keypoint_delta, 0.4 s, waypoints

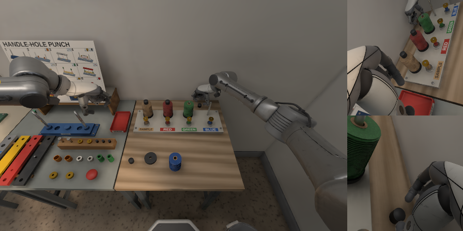R 163 618 657, -1 100 0, -82 0 57, 22, tips 15 23 122, 18 75 124, 7 47 80, -11 43 72. L -301 426 412, 0 100 0, -71 0 -71, 24, tips 15 -23 122, 17 -79 124, 7 -47 80, -11 -43 71. Base. Head 0 48. Camera 648, 0 75 67, 100 0 0

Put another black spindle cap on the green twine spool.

R499506499499500505507500501t500503500i500500500m500500501r500500499 L500500500497500497503500504t500501500i500500500m500500500r500500500 B500500500
